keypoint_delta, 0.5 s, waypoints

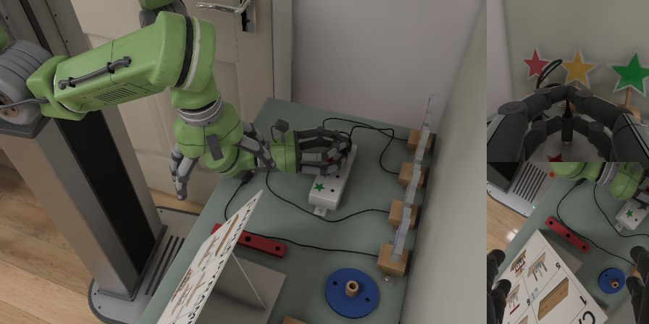R -71 531 457, 8 99 15, 95 -12 27, 126, tips 18 -74 147, 18 74 147, -18 74 147, -18 -74 147. L 158 700 643, 100 -4 -2, -2 0 -100, 0, tips 19 2 147, 18 -7 147, -18 -11 146, -18 11 146. Base. Camera 782, -5 75 66, 100 7 0

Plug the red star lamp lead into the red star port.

R500500500 L500507501500501500500501500t500474482i500538473m500536478r500465478 B500500500
